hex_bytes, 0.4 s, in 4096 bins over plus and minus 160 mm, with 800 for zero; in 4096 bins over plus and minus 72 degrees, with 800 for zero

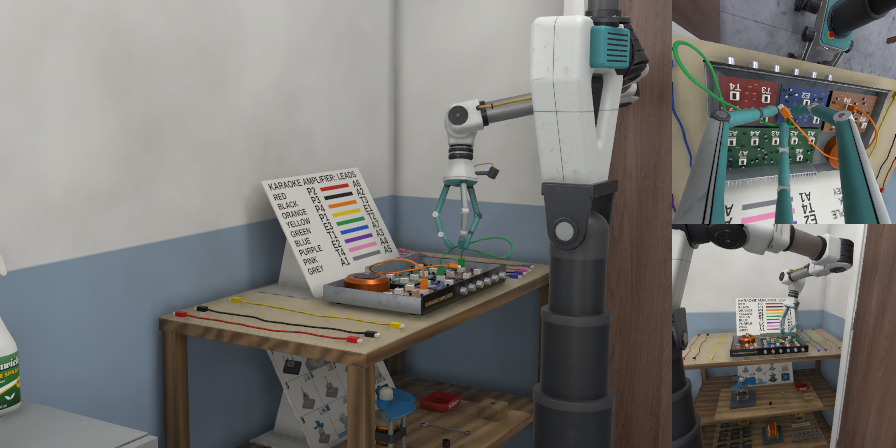R 291 395 2329, -4 96 -26, -81 -18 -55, 23, tips 0 -18 199, 16 9 200, -15 9 199. Base. Camera 1345, 0 15 99, 100 0 0

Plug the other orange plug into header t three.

7F48CA8099497A296EDEC800800800800800800800800800800800800
